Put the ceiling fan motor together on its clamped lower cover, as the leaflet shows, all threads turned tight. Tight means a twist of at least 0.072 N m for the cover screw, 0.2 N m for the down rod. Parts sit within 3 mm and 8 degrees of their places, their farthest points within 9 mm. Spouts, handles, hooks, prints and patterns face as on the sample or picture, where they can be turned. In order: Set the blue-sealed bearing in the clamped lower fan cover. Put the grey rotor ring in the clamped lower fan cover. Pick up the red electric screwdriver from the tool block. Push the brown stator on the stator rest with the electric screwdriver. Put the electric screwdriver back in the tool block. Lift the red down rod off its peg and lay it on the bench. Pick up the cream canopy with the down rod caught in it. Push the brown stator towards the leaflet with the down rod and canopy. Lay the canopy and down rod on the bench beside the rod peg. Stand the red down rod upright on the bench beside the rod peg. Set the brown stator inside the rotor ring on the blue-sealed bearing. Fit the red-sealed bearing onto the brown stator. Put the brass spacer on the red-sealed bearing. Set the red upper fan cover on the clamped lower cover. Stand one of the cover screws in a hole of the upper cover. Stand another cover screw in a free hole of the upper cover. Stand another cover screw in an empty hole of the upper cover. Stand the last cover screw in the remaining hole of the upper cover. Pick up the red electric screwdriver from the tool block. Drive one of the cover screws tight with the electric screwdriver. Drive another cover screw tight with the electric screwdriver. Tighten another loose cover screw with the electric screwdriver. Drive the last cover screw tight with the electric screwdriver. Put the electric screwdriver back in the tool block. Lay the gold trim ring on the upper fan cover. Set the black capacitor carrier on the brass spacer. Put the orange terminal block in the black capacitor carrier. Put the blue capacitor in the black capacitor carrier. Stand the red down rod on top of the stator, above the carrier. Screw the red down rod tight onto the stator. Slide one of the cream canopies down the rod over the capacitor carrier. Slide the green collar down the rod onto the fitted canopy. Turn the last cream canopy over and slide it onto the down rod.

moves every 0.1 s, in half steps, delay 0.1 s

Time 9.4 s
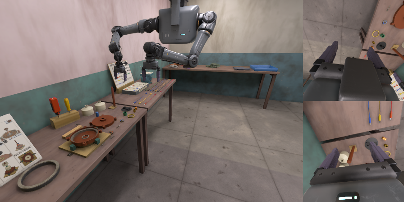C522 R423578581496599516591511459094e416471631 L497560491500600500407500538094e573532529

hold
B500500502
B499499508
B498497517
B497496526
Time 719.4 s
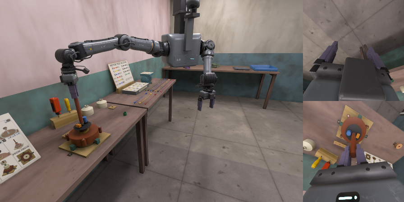C522 R390565434500600500506500400020e452494499 L591608473500600500407500463094e621583553

R500504500500602500500
R500504500500602500500
R500504500500602500500
R500504500500600500500
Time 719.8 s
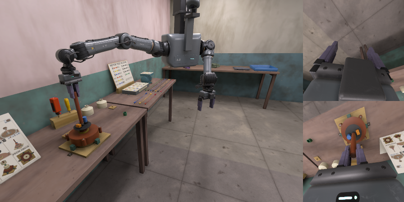C522 R390565434500600500434500425020e453495497 L591608473500600500407500463094e621583553

R499504502500602500500
R499504502500602500500e503504499
R500504500500602500500
R500504500500602500500e499498502
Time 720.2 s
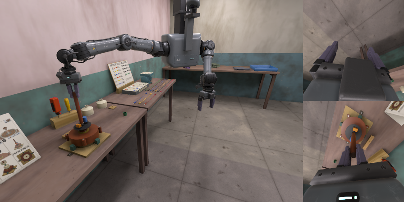C522 R390565434500600500400500493020e453497496 L591608473500600500407500463094e621583553

R500504500500602500500
R499504502500602500500e502500501
R499504502500602500500e501496503
R500504500500602500500e501496503
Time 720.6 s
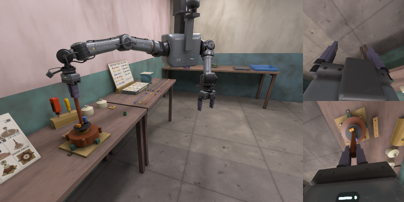C522 R390565434500600500425500566020e453496497 L591608473500600500407500463094e621583553

R500504500500602500500
R500504500500602500500e500502500
R499504502500602500500e499496502
R499504502500602500500e497498501
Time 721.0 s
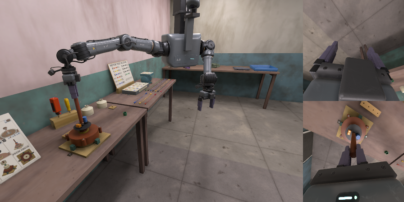C522 R390565434500600500493500600020e453496497 L591608473500600500407500463094e621583553

R500504500500602500500e500502500
R500504500500602500500e500502500
R500504500500600500500e502500501
R499504502500600500500e502500501
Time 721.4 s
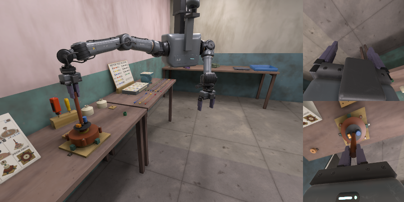C522 R390565434500600500565500576020e453496497 L591608473500600500407500463094e621583553

R499504502500602500500e500502500
R499504502500602500500e502500501
R500502500500602500500e497498501
R500502500500602500500
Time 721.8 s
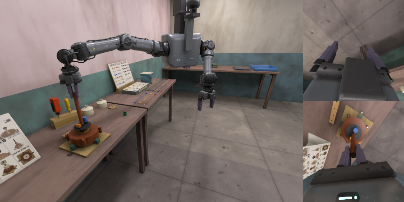C522 R390565434500600500600500508020e453496497 L591608473500600500407500463094e621583553

R499500502500602500500e501510496
R500500500500594500511
R500500500500558500500
R500500500500520500500
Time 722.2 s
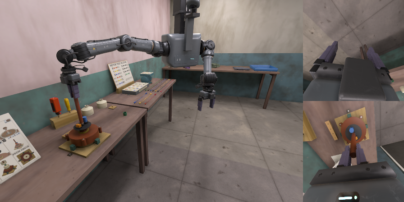C522 R390565434500600500581500441020e454499495 L591608473500600500407500463094e621583553

hold
hold
hold
hold
